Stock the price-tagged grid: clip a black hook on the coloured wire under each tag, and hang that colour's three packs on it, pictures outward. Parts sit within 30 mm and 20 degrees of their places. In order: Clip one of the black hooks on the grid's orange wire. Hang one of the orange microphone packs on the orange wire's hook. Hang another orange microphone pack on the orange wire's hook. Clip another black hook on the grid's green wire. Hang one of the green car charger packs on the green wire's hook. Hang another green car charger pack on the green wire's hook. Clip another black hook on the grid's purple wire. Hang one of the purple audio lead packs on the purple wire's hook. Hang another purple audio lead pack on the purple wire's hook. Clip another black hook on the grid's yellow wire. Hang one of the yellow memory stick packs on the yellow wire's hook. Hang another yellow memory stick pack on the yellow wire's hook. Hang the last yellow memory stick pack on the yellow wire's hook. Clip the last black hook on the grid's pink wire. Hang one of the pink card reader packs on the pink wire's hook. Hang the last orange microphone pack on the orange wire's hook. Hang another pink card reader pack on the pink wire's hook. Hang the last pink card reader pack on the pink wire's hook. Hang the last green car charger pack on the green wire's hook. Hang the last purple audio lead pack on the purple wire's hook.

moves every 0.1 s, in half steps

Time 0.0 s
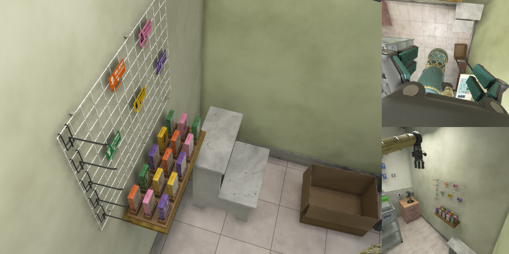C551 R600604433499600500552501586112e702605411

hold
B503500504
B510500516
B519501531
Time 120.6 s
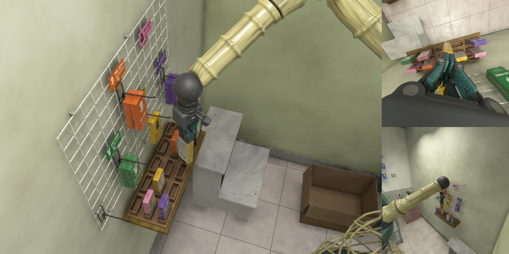C551 R497743438498600500419498441001e591631489

R504458524497578488500
R500458524499578486500
R492460521501578482500
R482464519502576480500
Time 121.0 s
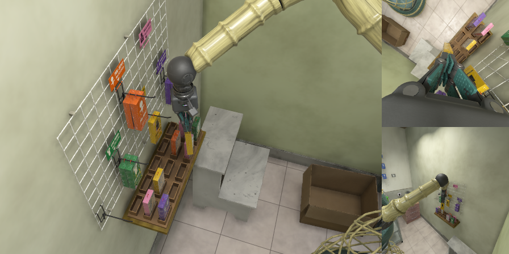C551 R497734444508600497400508498001e592625486

R471472516501560482500
R465482513501540484500
R471492512501520490500
R479496506500506496500
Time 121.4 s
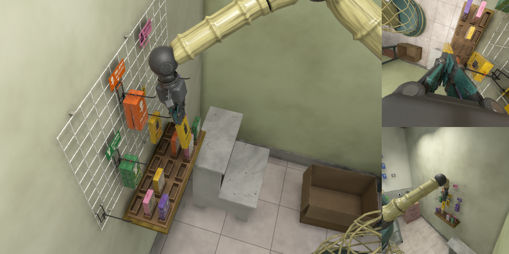C551 R491730447518598494406519530001e587627480

R492496501500502498500
hold
hold
hold
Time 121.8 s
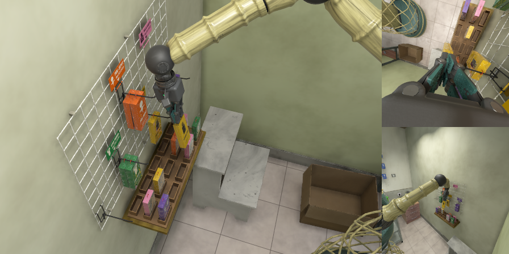C551 R489729447519598493407520531001e586628479

R500500500
hold
R500500500
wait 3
R492498501
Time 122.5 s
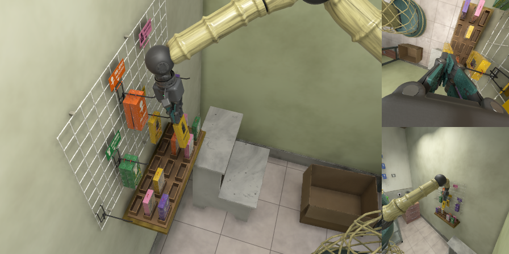C551 R488730448519598493407520531001e585628479

R482500503
R478500502500498498500
R478500502
R482500503
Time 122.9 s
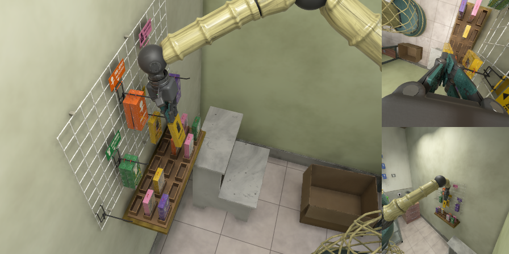C551 R484730449520598493407521530001e582631477

R484502505500500502500
R483504507502500506500
R481510507503500508500
R475510506505500514500
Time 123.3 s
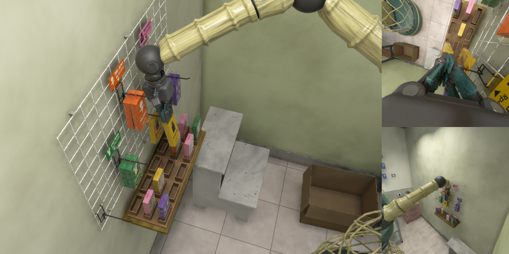C551 R479732450516599495406516530001e581633476

R469506510507500519500
R465502511506502523500
R465502509506500523500
R469502508507500519500
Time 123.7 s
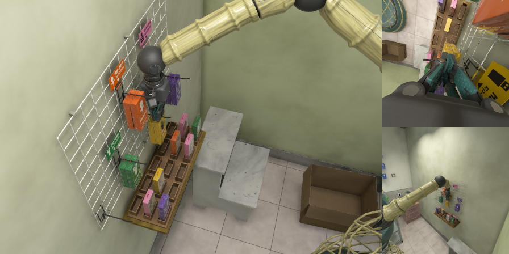C551 R472733453500600500405500531001e581632476

R477502506505500514500
hold
R498498500
hold
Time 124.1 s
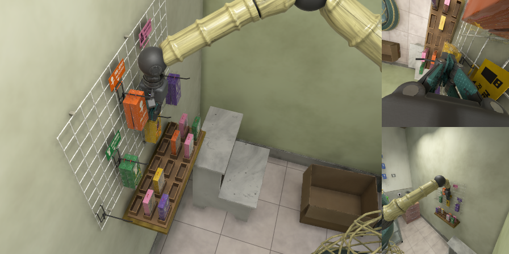C551 R469733453495600501405495531001e581631475

hold
R500500498500500500510
R502500498500500500508
R502498500
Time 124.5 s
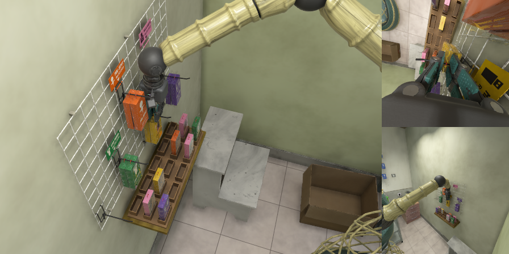C551 R469733453495600501405495531014e581631475

hold
hold
R500492498
R502484498
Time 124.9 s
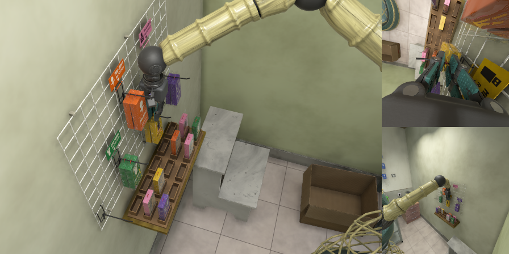C551 R469732453495600501405495531014e582631476

R502476498
R506472496
R523476492
R537480485502500502500
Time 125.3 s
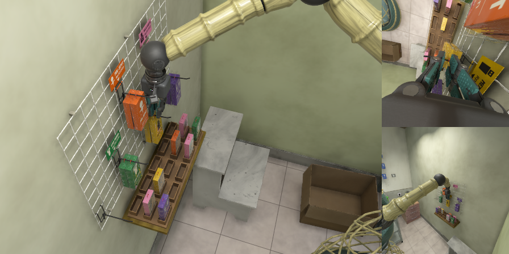C551 R473727452495600501405495531014e584627476

R533470483502500504500
R524462480502500504500
R521486466502500504500
R524522452502500506524
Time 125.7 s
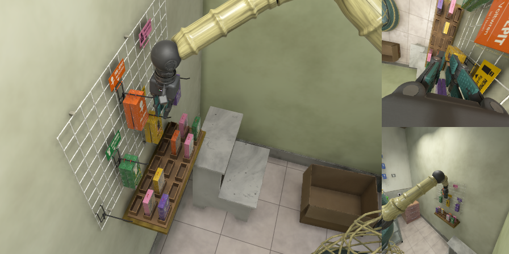C551 R479723446491600503405491531014e590620477

R526558446503500508500
R524582444503500510500
R520598445503500510500e473502456
R514602449503500510500e466506447
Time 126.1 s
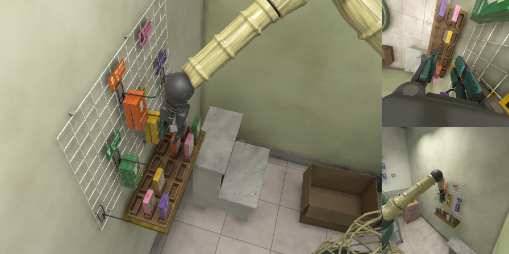C551 R483739436484599505406483531038e587618470

R506606452503500508500e458522449
R497608460503500508500
R484608471
R471602480
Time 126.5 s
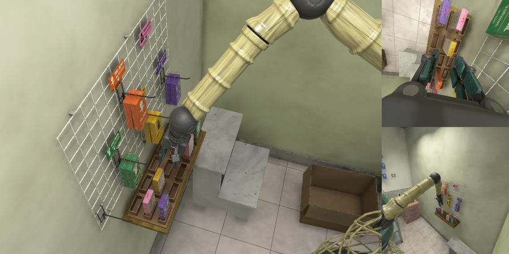C551 R481766427479597508407478530038e576626459

R460582493
R456560503
R465532505
R479514506
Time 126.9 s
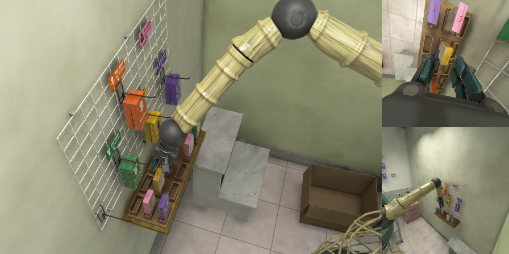C551 R473778427479598507407478530038e568640456

R490502503
hold
hold
hold
R500524502497502492494
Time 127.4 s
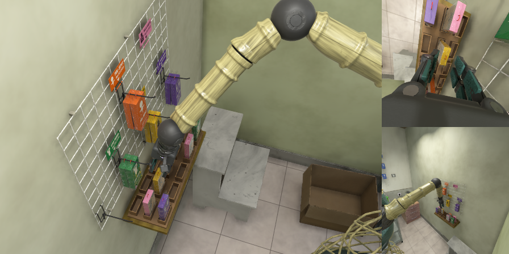C551 R472778427479597507407478530038e567641456

R500548502493502483500
R500548502493500483500
R500528500497500492468
R502508498498500498500
